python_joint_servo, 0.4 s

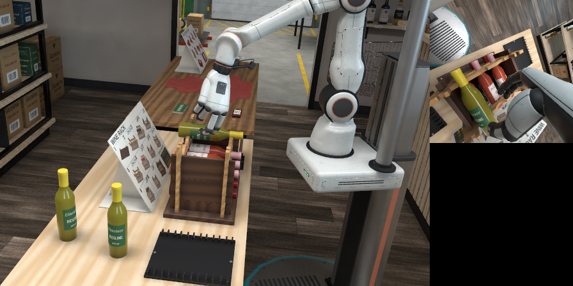R joints 12 -4 124 -4 52 -128, 506 -110 308, 30 -55 -78, 6 83 -56, 76, tips 21 18 176, 34 115 178, 9 115 178, -14 57 93, -30 55 85. Torso joints 584. Base. Camera 796 1380 897, -20 -89 -41, -98 19 6
arm.servo_j([0.202, -0.062, 2.171, -0.074, 0.909, -2.241])
arm.gripper.move(0.076)
arm.move_thumb(0.021, 0.018, 0.176)
arm.move_index(0.034, 0.115, 0.178)
arm.move_middle(0.009, 0.115, 0.178)
arm.move_ring(-0.014, 0.057, 0.093)
arm.move_little(-0.030, 0.055, 0.085)
torso.move(0.584)
base.move(0.000, 0.000, 0.000)

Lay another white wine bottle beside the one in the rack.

arm.servo_j([0.075, -0.008, 2.050, -0.300, 1.154, -2.502])
arm.move_thumb(0.022, 0.017, 0.176)
